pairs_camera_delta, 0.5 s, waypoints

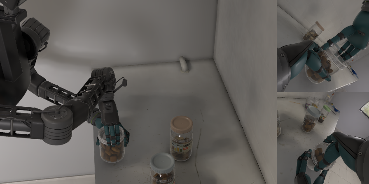R -93 159 1756, 3 79 62, 18 60 -78, 94, tips 15 -6 125, 21 102 125, 4 104 125, -12 101 121. L -101 194 1792, 8 71 -70, -100 8 -3, 91, tips 12 10 123, 20 -96 126, 4 -96 125, -13 -95 122. Base. Camera 1349, -3 -79 -61

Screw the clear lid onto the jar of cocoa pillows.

R: position x=-3 y=+2 z=+2 rotation rx=+0.3 ry=+3.0 rz=+3.0 grip=-15 thumb thumb_x=+9 thumb_y=+34 thumb_z=+2 index index_x=-3 index_y=-17 index_z=+3 middle middle_x=-1 middle_y=-16 middle_z=+0 ring ring_x=+0 ring_y=-10 ring_z=+1 | L: position x=+2 y=-1 z=-2 rotation rx=-0.2 ry=-1.6 rz=-1.1 grip=-15 thumb thumb_x=+11 thumb_y=-41 thumb_z=+3 index index_x=+0 index_y=+23 index_z=+0 middle middle_x=+1 middle_y=+9 middle_z=-1 ring ring_x=+0 ring_y=+3 ring_z=+1 | base forward=+0 left=+0 turn_left=+0.0
